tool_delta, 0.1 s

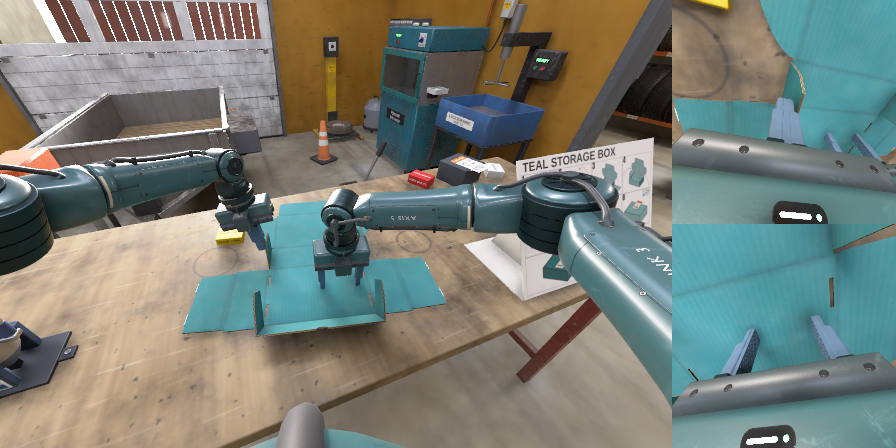R 9 473 396, -1 100 8, 99 0 13, 69. L -179 424 470, 18 98 2, 98 -18 12, 0. Base. Head -6 38. Camera 488, 0 61 79, 100 0 0

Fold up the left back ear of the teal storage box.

R498501516499499500501 L502524512482500500501 B500500500 E500500
